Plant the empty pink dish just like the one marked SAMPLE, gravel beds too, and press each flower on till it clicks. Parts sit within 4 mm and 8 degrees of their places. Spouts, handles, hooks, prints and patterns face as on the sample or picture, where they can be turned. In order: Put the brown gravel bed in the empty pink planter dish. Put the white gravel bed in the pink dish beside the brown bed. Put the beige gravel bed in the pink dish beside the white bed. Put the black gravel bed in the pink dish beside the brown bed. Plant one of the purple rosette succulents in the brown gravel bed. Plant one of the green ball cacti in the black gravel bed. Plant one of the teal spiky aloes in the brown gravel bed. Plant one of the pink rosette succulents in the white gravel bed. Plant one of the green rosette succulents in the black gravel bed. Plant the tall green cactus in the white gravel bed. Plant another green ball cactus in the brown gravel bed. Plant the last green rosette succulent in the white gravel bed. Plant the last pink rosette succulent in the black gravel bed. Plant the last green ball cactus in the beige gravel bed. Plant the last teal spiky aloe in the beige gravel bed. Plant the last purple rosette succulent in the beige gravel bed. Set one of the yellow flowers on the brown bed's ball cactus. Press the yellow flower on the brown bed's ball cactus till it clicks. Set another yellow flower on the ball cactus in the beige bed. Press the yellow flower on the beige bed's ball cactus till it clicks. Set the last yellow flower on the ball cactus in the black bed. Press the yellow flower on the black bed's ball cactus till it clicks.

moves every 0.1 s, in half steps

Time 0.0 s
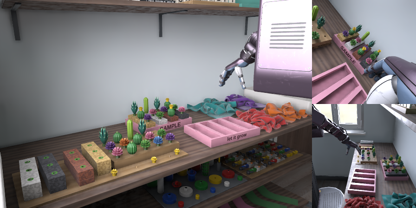C515 R577548505500600500427500568081t513490603i518589604m503590605r489590602l476588586e650465490

R498500498
hold
Ri501500500r500491501l500498501
Rm501500500r500464495l502480506
Ri502500500m502500500r502447472l505455497
Rr502458456l506450473
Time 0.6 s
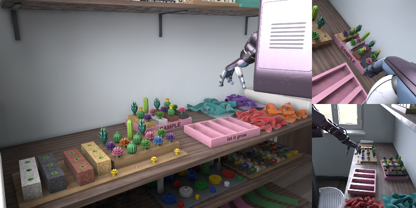C515 R577548505500600500427500568081t513490603i519589604m505590605r490541585l480552588e650465490

Rr502482464l503470461
Rl502491470
Rl500500487
Rr500501496
R498498500r500500498
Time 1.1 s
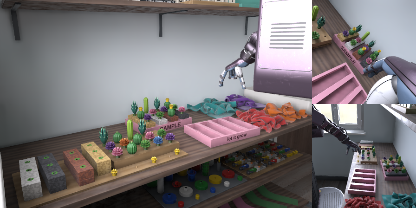C515 R577548505500600500427500568081t513489603i520589604m505590605r492534557l482532551e650465490

Rr500500498l500500499e497494493
Rr500500499e496494489
R496500499e496494489
Re495496491
R498500500
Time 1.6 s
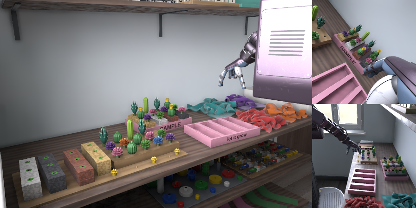C515 R577548505500600500427500568081t513489603i520589604m505590605r492533556l482532550e649464488

hold
hold
hold
B500500501
B502502507
B506505519
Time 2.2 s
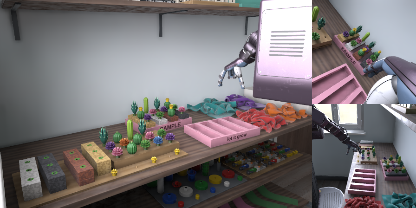C515 R575548505499600500426500567081t513489603i520589604m505590605r492533556l482532550e648464488

B511509532
B515513545
B518516556
B520518565
B522521571
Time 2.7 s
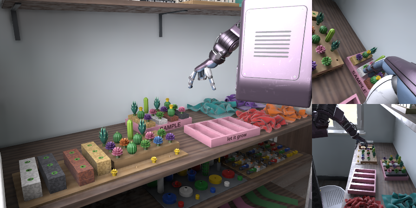C515 R541548500500600500414500551081t513489603i520589604m505590605r492533556l482532550e619464497

B524522575
B524522577
B523522575
B522521572
B520518564
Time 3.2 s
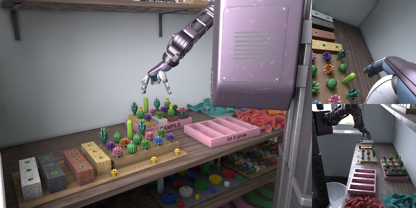C515 R496548481500600500403500526081t513489603i520589604m505590605r492533556l482532550e572464499

B518516556
B515513546
B511509534
B506505520
hold
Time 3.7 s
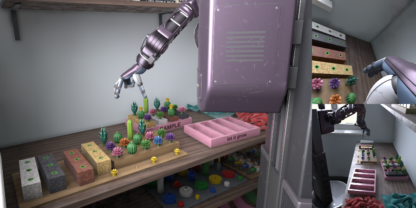C515 R477548468500600500401500513081t513489603i520589604m505590605r492533556l482532550e547464495

hold
hold
hold
hold
hold
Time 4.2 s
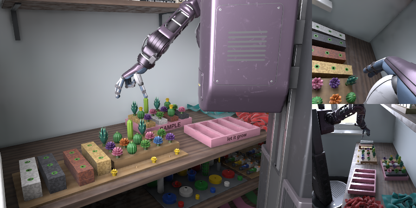C515 R478548468500600500401500513081t513489603i520589604m505590605r492533556l482532550e547464495

hold
hold
R495518495500496500500t500508501i500490501m500492500
R489540492500492500500t500512501i500485501m500488500
R482564489500486500500t500514501i500487500m500488500
R480574488500482500500t500505500i500496500m500495500
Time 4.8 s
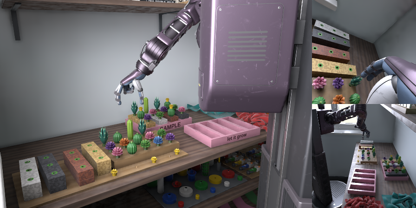C515 R476555467500600500400500508063t513501605i520575605m505578605r492533556l482532550e544473499

R482560487500484500500t500504500i500498500m500495500
R484538489500488500500t500505500i500497500m500497500
R486524488502490500500t500516499i500491499m500493499r500500498l501501498
R484522489502492502500t500506500i500497500m500497500r500500499l501500500e517588507
R481522491501492504500t500496500i500503500m500501500r500500501e553660497
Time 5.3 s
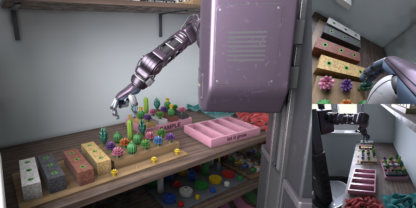C515 R472566465500600500400500497043t513514604i520568605m505571605r492533555l482533549e544493503

R487522494500492500500m500502500r500500501l500500501e560680482
R493524493498490498500e530622477
R475530482500486500500e491586478
R446540469502476500500e460590473
R424542457500468500500
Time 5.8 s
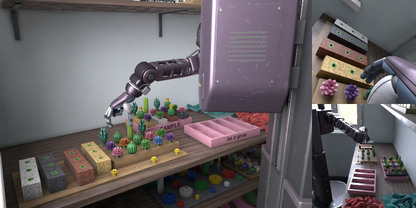C515 R466573462500600500401500485055t513506605i520573605m505573605r492533556l482533550e547526498

R413534449500464500500
R410524446500466500500
R408518446500466502500
R411518449500470502500
R419522452502474502500
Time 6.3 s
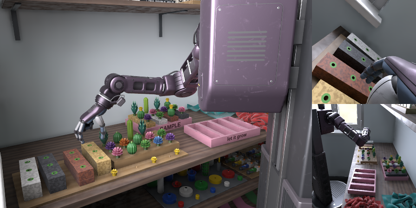C515 R443580448501600499410500456055t513506605i520573605m505573605r492533556l482533550e524543486

R436528461502480502500
R456534472500484502500
R476530486
R491516494500496500500
hold
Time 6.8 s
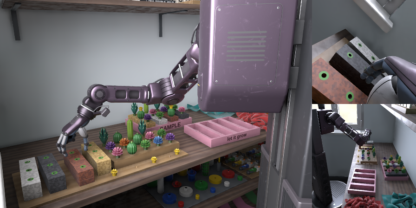C515 R432587442500600500416500445055t513506605i520573605m505573605r492533556l482533550e513547478

hold
hold
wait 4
R503512494
R506526491
R505534493
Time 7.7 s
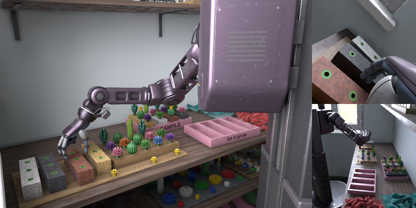C515 R432590442501600500416500445055t513506605i520573605m505573605r492533556l482533550e514548477

R501532496
R500528498
R500520498
R502510498
hold
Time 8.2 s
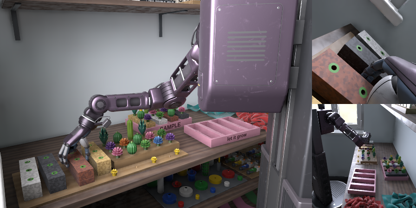C515 R433596441501600500416500445055t513506605i520573605m505573605r492533556l482533550e514550476

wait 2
Rt500505500i500494500m500495500
hold
Rt500505500i500495500m500495500
Rt500504500m500495500
Rt500499500i500500501
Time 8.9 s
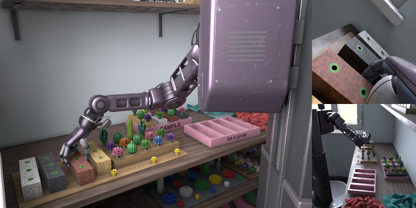C515 R433596441500600500416500445046t513509605i520568606m505567605r492533556l482533550e514550476

Rt500510499i500495500r500501499l500500499
Rt501522496i499489498m500491498r500500498l500500498
Rt502532492i499485497m500487496r500500497l501500498
R500488498l501500498
R500468498t503531492i499484497m499485496r500500498l501500498
R498440498502506502500r500500498l500500498
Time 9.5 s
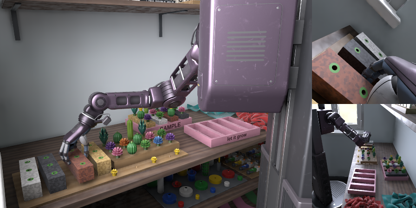C515 R433593441500600500416500445042t512511604i520566605m505566605r492533552l483533547e514549476

R500416498502514500500r500500498l500500498
R504398501500524500500
R508388503500532500500r500500498l500501498e491464527
R524398516500538498500t503529492i498485497m500486496r500500498e503444545
R545418536500538498500e526426563
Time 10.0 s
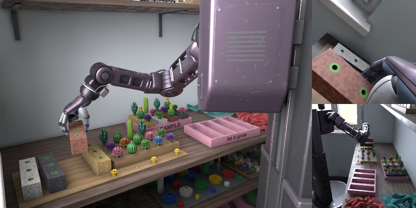C515 R435568444500600501405501468042t513511604i520566605m505566605r492533549l482534544e513541483

R562444551500540498500t502528493r500501498l500501499e549416571
R572464557500540498500e564422565
R572480557500540498500l500501499e569436550
R570490556500540498500t501527494i499486498m500487497r500501499
R568494554501540496500
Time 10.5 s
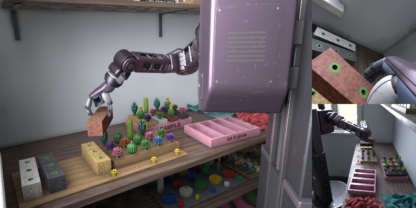C515 R453562459502600500400502504043t513511604i520566605m505566605r492535547l482535543e529523498

R566496554501540496500
R562498551502540498500
R562498551502540498500t502526495i499487498m500487497r499501500
R561498549500538498500t502525495
R561498549500540498500m499488497
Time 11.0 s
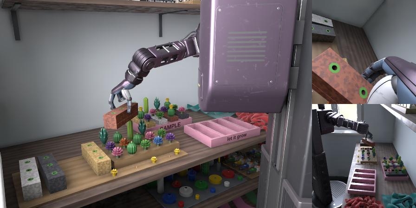C515 R469562473503600500407503538043t513511605i520566605m506566605r491536547l482535543e543506503

R561498547502540498500
R560498544502540498500
R560498544500540498500t502528493i499486497m500487496
R560498544500540498500m500486496
R560498542501540496500t502529493
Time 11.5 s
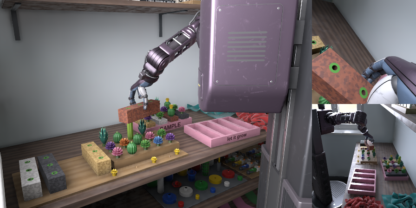C515 R485562485504600499426504568042t513511605i520566605m505566605r491536547l482535543e551486502

R560498540501540496500i499485498
R562498541502540498500
R562498539502540498500
R563498537502540498500
R561498536500540498500t503527493i498486497m500487496
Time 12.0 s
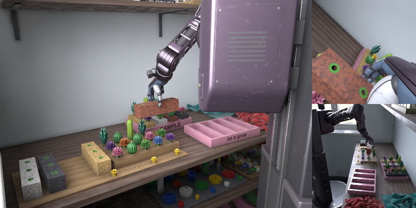C515 R501562496505600498455504589042t512511605i520566606m505566605r491536547l482535543e556474498

R563498537500540498500
R563498535500540498500t502526494i499487497
R565498535503540496500
R567498534503540496500t502527494m499487496
R567498534502540498500
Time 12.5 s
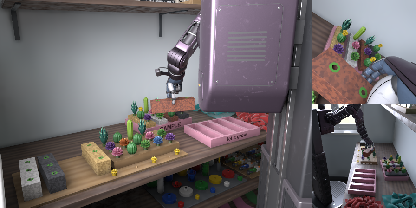C515 R518562505506600497489504599042t513511605i520566605m506566605r491536547l482535543e560467494

R568498532500540498500
R568498532500540498500
R570498532500540498500
R570498530502538498500
R574496529503540496500
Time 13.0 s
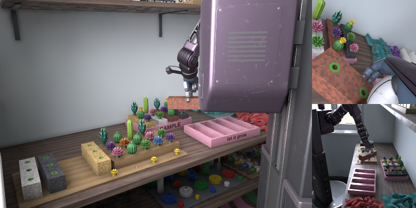C515 R536563514505600495524503597042t513511605i520566605m505566605r491536547l482535543e565462490

R575496527500540498500
R576496529500540498500
R578498529500540498500
R582500530503540496500
R584504530503540496500e498498500
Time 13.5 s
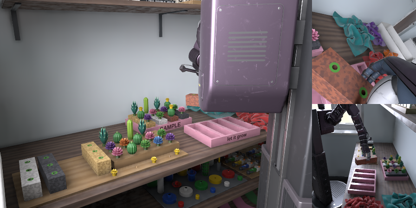C515 R556563522505600494557502582042t513511605i520566605m505566605r491536547l482535543e568459488

R586508533500540498500
R586520533500540498500
R584536532502538498500
R575556527502536498500
R559572522500536498500
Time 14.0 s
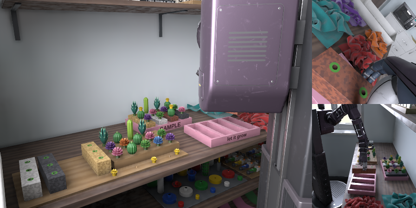C515 R578573531503600493581502558042t513511605i520566605m505566605r491536547l482535543e567465491

R536576512500530498500
R515566505501522496500
R504544499500514498500
R500518498
R498502498
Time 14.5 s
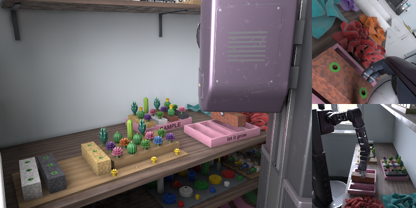C515 R582585532503600492589501546042t513511605i520566605m505566605r491536547l482535543e563479498

hold
hold
hold
hold
R497496495
hold
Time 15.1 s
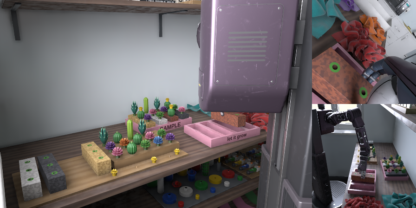C515 R581585532503600492589501546042t513511605i520566605m505566605r491536547l482535543e563479498

hold
hold
R498500498500500498500
R500504500499498496500
R500506500497496495500
R500508500
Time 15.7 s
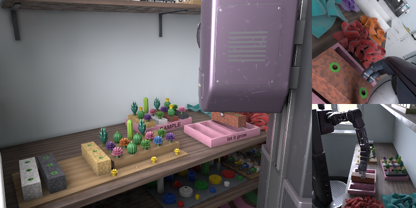C515 R582587532505599491588499547042t513511605i520566605m505566605r491536547l482535543e563480498

R498508498
R498508498
R498506502
R495506503
R495506503
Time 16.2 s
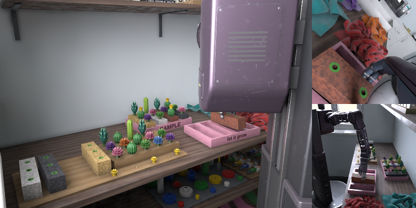C515 R582589533506599491588499548042t513511605i520566605m505566605r491536547l482535543e562483499

R496508499504500501500
R498510498506500501500t502528493i498486498m500487496
R498510498506500503500
R500510498506500503500t502529493m500486496
R501508496506500503500
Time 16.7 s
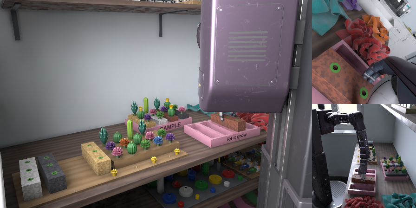C515 R582592533504600495588499547042t513511605i519566605m505566605r491536547l482535543e561485500

R499510494506500503500
R499510494506500503500
R499510494
R501508496t502528493m500487496
R499508496
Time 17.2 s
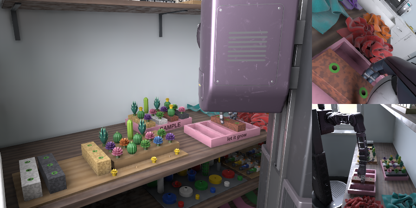C515 R582595532502600498588499547042t513511605i519566605m505566605r491536547l482535543e560488500

R499506496
hold
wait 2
Rt500514498i500493499m500493498
Rt501500500i500499500m500499500
R498494498t500498500i500502500m500502500
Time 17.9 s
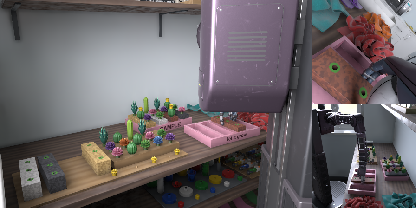C515 R582596532502600498588499547045t513509605i520567605m506567605r491536547l482535543e560489501

R498492498t500497500i500504500m500504500
R498480498t500494500i500508500m500508500r500500501l500500501
R498466498500498500500i500505500m500505500r500499504l501498503
R498444498500490500500t500498500r500499503l500499503
R492426497500482500500r500499505l501498503
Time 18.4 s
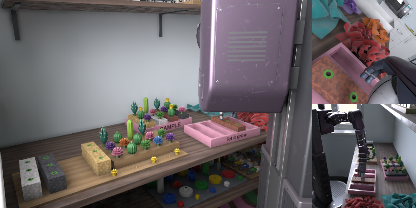C515 R582588532502600498586499551057t513504605i520573605m506573605r491535551l482534546e562482499

R465422488500474500500t499502500l500499504
R436430481498470500500r500499504
R409450475498466500500t500501500r500500502
R395470470500464500500r500500502l501500501
R390488469500462500500
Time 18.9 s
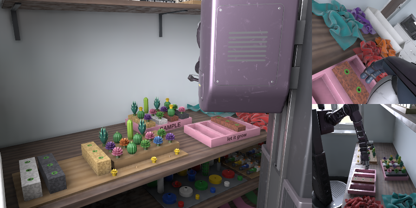C515 R563574527503600499568499573056t513505605i520573605m506573605r491534555l482533550e565468494

R390494469500460502500
R391498470498460502500
R395498470500460502500
R399500473500460500500
R401500473500460502500
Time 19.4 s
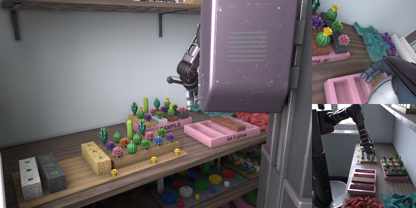C515 R536574520503600499538500592056t513505605i520573605m506573605r491534556l482533550e562472496

R405500474498460502500
R407500472500460502500
R409498473500460500500
R411498473500460500500
R414500471500460502500
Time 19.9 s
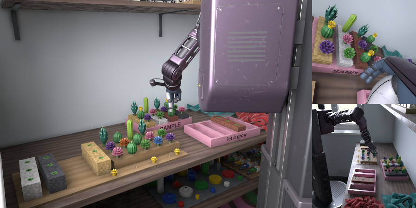C515 R513573513503600500504500600056t513505605i520573605m506573605r491534556l482533550e557480500

R414500467500460502500
R416498466500462502500
R418498466500462502500
R419500464500460502500
R421500463500460500500
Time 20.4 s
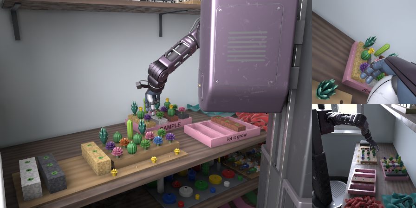C515 R491573504502600500469501595056t513505605i520573605m506573605r491534556l482533550e552491502

R421498461500460500500
R424498457498460502500
R424498455498460502500
R427500453500460502500
R425500451500460502500
